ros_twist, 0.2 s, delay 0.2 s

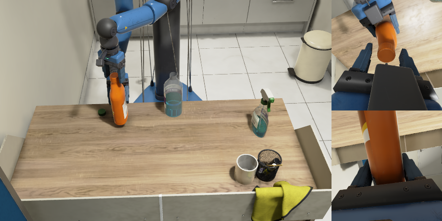R 572 -224 133, 93 7 -37, -7 100 0, 64. L 570 -226 267, 1 0 -100, 51 86 0, 64. Camera 1665 -28 1169, -70 0 -71, 3 100 -2

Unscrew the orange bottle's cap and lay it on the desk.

right_twist: {linear: {x: 0.000, y: 0.000, z: 0.000}, angular: {x: 0.00, y: 0.00, z: 0.00}}
right_gripper: {position: 0.058}
left_twist: {linear: {x: 0.001, y: -0.002, z: 0.000}, angular: {x: 0.01, y: 0.01, z: 0.00}}
left_gripper: {position: 0.014}
